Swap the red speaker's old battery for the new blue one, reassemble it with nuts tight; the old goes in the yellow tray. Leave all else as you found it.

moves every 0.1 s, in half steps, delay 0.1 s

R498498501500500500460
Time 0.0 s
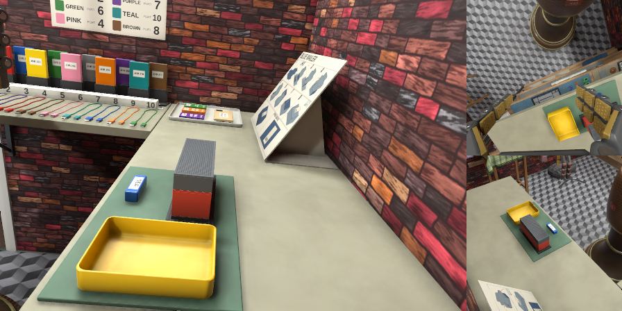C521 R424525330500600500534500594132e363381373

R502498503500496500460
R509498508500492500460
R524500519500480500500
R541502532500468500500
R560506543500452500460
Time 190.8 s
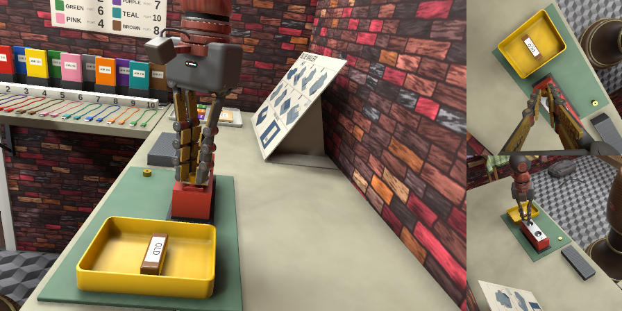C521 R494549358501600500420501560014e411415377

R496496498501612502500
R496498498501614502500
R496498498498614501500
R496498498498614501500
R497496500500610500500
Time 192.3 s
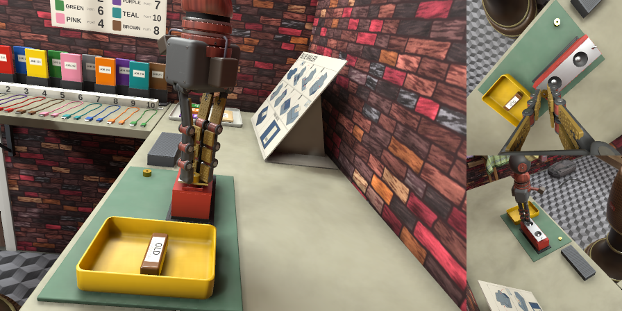C521 R493549358500600500567500574014e412416377

R499496496500544500500
R499496498500518500500
hold
hold
R499496498499502498518
hold
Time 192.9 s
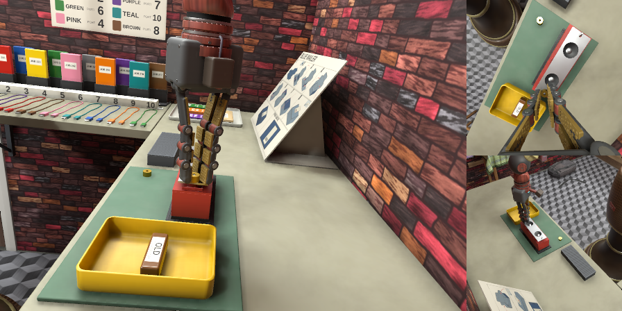C521 R493549358499600500583501556014e412416377

hold
R499496498500500500500
hold
hold
R497494500
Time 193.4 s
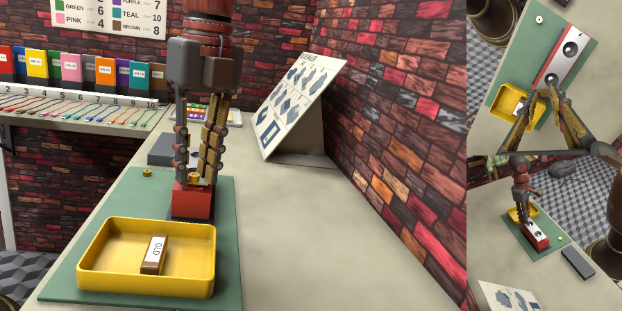C521 R494549357500600499583501555032e412416378

R496484498
R496470501502496499500
R490460507502482499500
R483460518500464500500
R476474531500438500500
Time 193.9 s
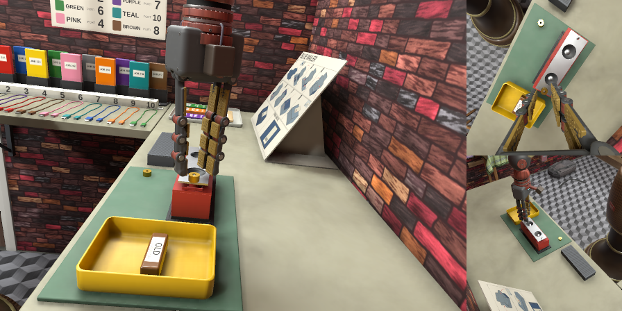C521 R493544358500600500581500559032e410413378

R470490543500416500500
R466502548500404500500
R463504548500402500500
R460506547500400500500
R462504549501400502500
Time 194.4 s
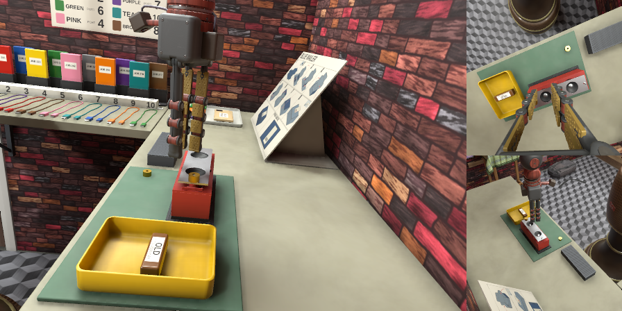C521 R486542369501600499523501597032e405407384

R463504548501400502500
R463506548501400502500
R463506548502400499500
R462508549502402499500
R463516548500402500500
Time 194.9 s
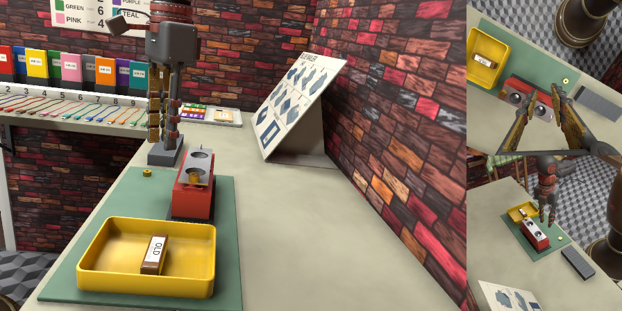C521 R477544381500600500439501579032e401403390

R465526546501404502500
R468536541501414502500
R472540536502426499500
R478540524502448499500
R485538514500468500500
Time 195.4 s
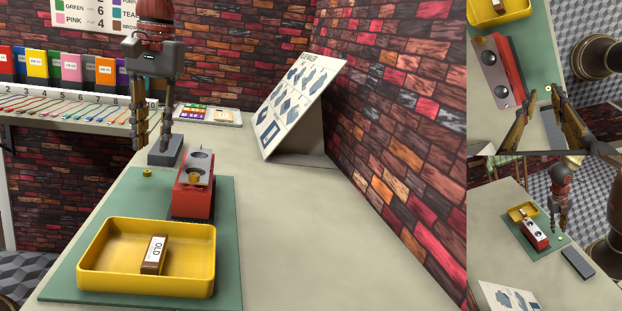C521 R469552393500600500401500512032e400404395

R494526505500486500500
R498516501
R497506500
hold
R496498498
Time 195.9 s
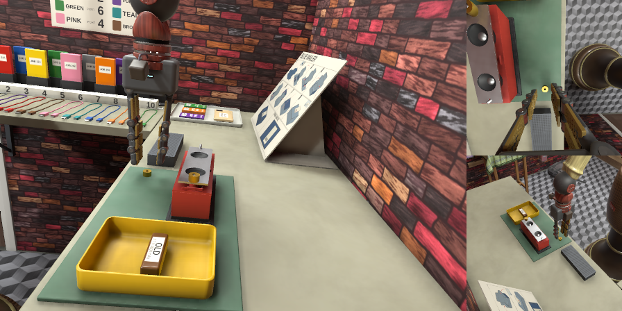C521 R468559395500600500400500498032e403408396

hold
hold
hold
R498510497
R496522495
R495528496
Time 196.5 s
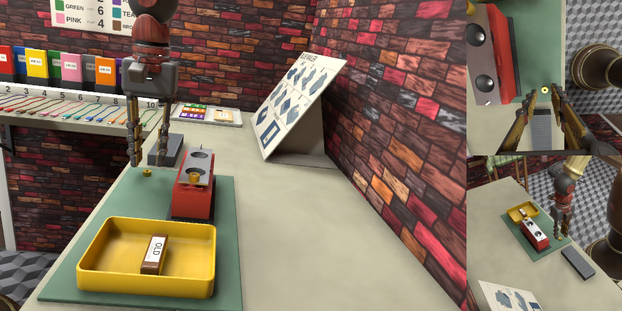C521 R468561394500600500400500498032e403408396

R497522500500500500474
R497512500
R497502500
hold
hold
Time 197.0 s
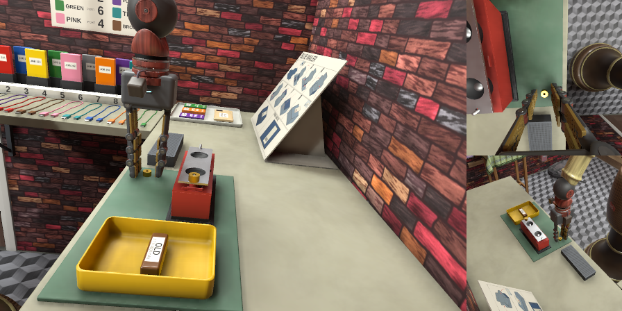C521 R467566394500600500400500498031e406411396

hold
hold
R499498498
hold
hold
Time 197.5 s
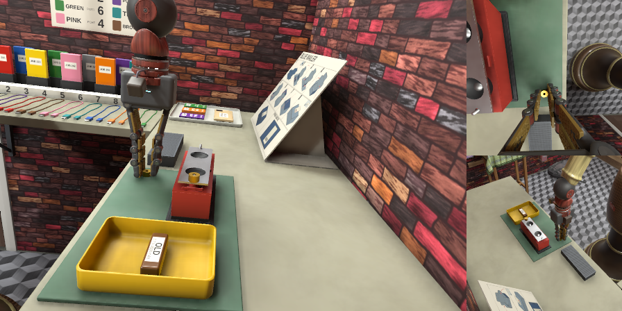C521 R467566394500600500400500498015e406411396

R499494498
R499486498502498499500
R502470499502494499500
R507450500500486500500
R517432500500470500500
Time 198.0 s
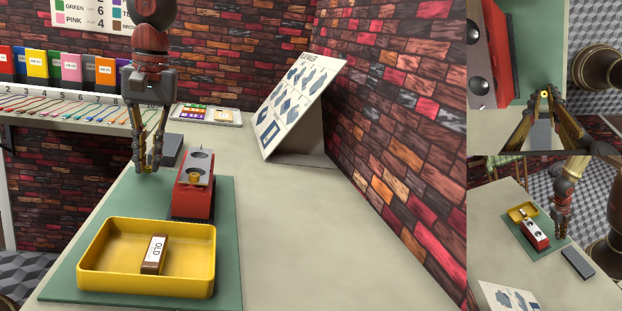C521 R468562394501600501400501495014e405410395

R529422498500452500500
R543422498500434500500
R552432499500422500500
R557450499500412500500
R560464500500406500500
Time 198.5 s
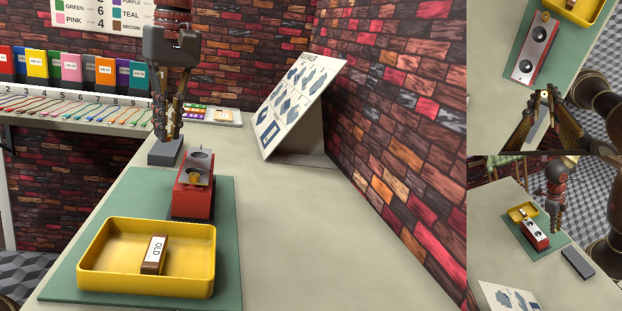C521 R478545394500600500416500446014e401404396

R559474498500406500500
R553484498500414500500
R539500498502436499500
R524512499502458499500
R509516498500480497500
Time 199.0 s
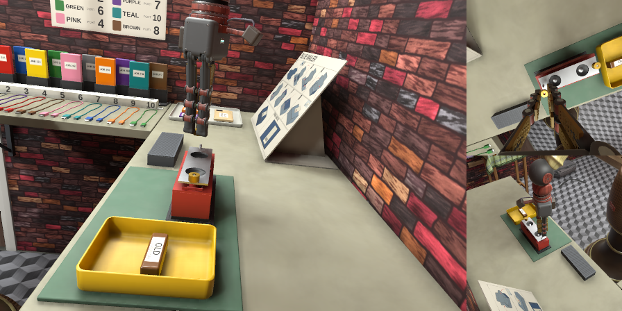C521 R492542394499600500471500404014e408408396

R500512497
R497506500
R497502500500500500500
hold
hold
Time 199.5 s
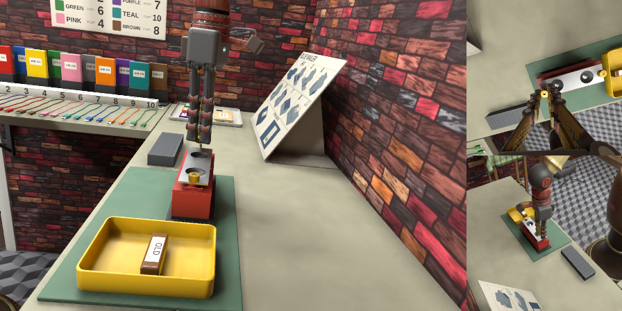C521 R492545394500600500477500403014e409411396

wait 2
R499498498
R500502497
R500508497
R499510498
R497508500
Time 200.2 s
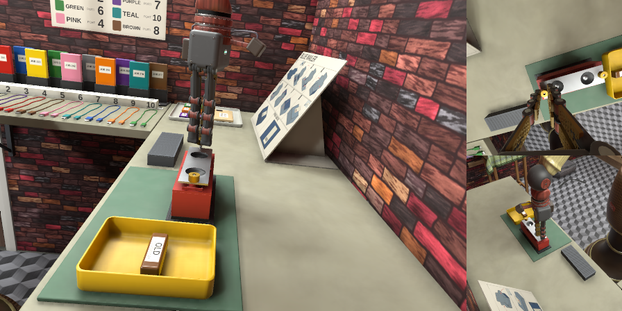C521 R493546394499600500477500403014e410412396

R497504500
hold
hold
R498500497500546500500
R498500497500592500500
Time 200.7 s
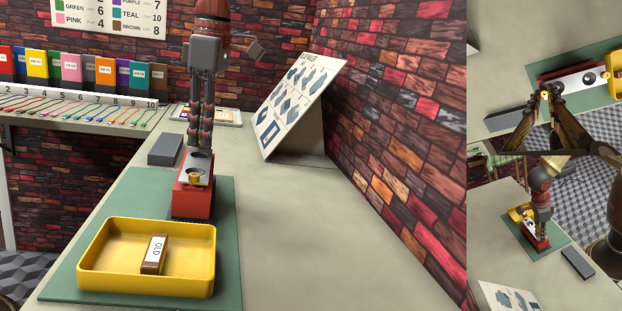C521 R493547394499600500477500403014e411412396

R498500497500618500500
R496500498499620498500
R497500500499620498500
R497500500500620500500
R499500498500620500500
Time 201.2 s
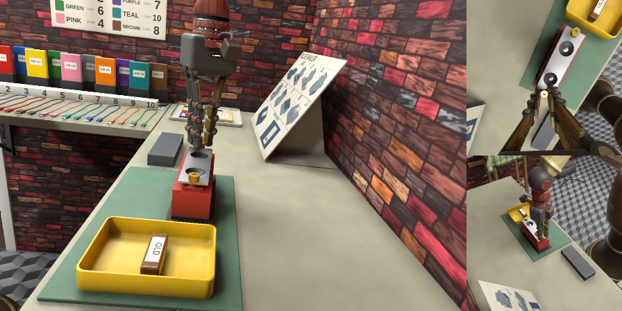C521 R493547394500600500408500460014e411412396

R499500498500620500500
R499500498500620500500
R499500498500620500500
R499500498500620500500
R499500498499620498500
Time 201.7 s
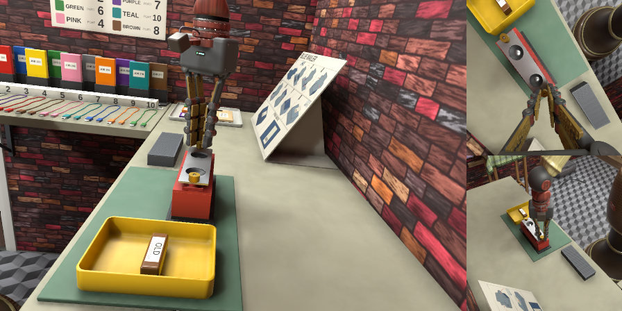C521 R493547394500600500420500560014e411412396

R499500498499620498500
R499500498500620500500
R502500499500620500500
R500500497499620498500
R500500497499620498500
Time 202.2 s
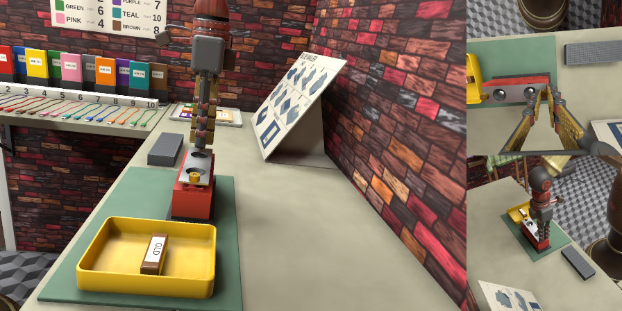C521 R493547394500600500511500599014e411412396

R500500497499620498500
R500500497499620498500
R499500496499620498500
R499500496499620498500
R499500496499620498500
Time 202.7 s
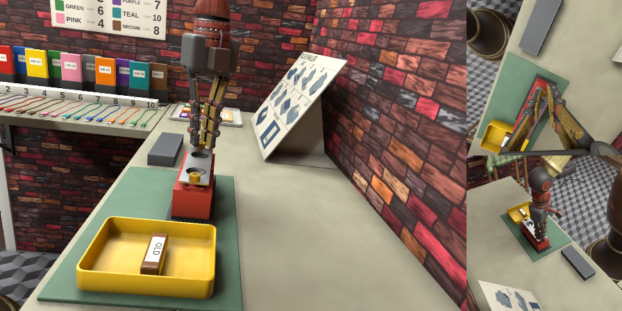C521 R493547394500600500592501540014e411413396

R499500496499620498500
R498500497500620500500
R498500497500620500500
R498500497500622500500
R498500497500622500500
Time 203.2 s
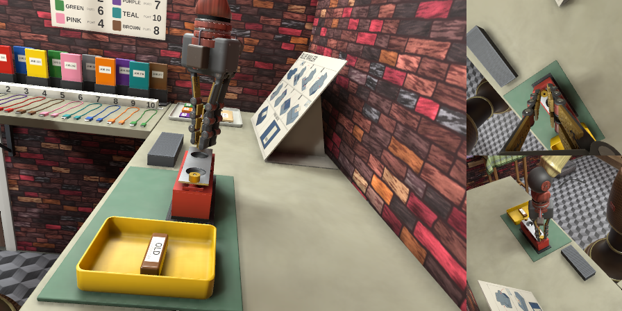C521 R493547394499600500581501441014e411413396

R498500497500612500510
R498500497500574500500
hold
R498500497
R498500497500492500500
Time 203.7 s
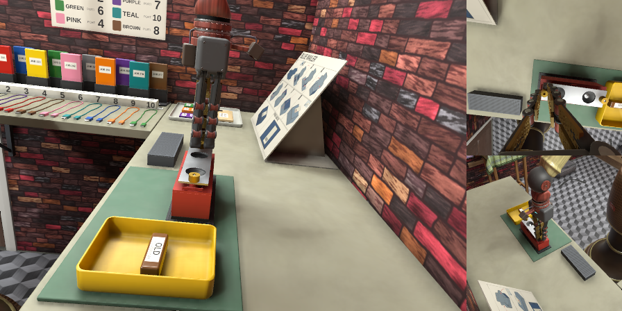C521 R493548394500600501519501402014e411413396

R498498497500454500500
R497494500500412500500
R496494501500386500500
R496494501500382500500
R496496498502382499500
